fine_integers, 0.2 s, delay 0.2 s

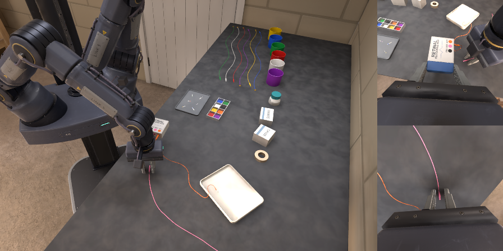R 445 150 12, 0 0 -100, -36 -93 0, 20. L 305 178 99, 48 52 -71, 74 -68 0, 65. Camera 962 64 728, -64 29 -71, 41 91 0
44517,15008,1206,30847,-5805,59,2016,30475,17810,9943,-24212,-10633,-10044,6454

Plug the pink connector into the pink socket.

44469,15038,1128,30846,-5787,50,14,30507,17823,9958,-24225,-10547,-10219,5499
